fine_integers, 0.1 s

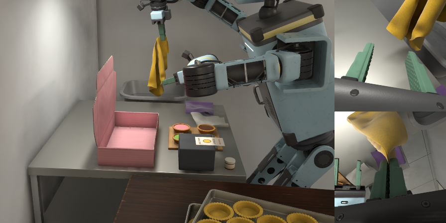R 492 -170 315, -16 -15 -98, -20 -96 18, 2. L 457 -53 157, 72 -57 -40, -63 -78 -1, 48. Base. Camera 460 1450 580, 0 -94 -35, -100 -1 3
49167,-16965,31503,29528,-3144,-2123,210,45665,-5315,15651,22350,-7936,14607,4809,0,0,0

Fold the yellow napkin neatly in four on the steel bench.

49170,-16965,31510,29529,-3156,-2119,0,45669,-5307,15654,22351,-7935,14608,4809,-4,-8,-1
